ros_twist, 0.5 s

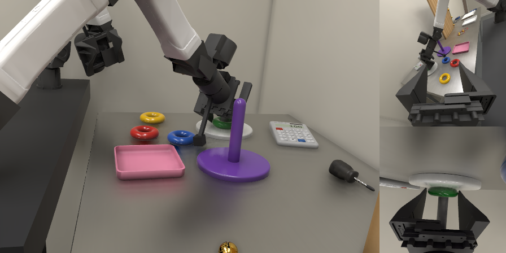R 527 77 826, 55 64 -54, -76 65 0, 75. L 225 237 994, 47 -87 -14, -84 -40 -36, 75. Camera 256 -751 1093, 20 93 -31, 98 -19 7

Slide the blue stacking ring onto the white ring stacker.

right_twist: {linear: {x: -0.108, y: -0.090, z: 0.065}, angular: {x: -0.05, y: 0.07, z: -0.36}}
right_gripper: {position: 0.075}
left_twist: {linear: {x: 0.000, y: 0.000, z: 0.000}, angular: {x: 0.00, y: 0.00, z: 0.00}}
left_gripper: {position: 0.075}
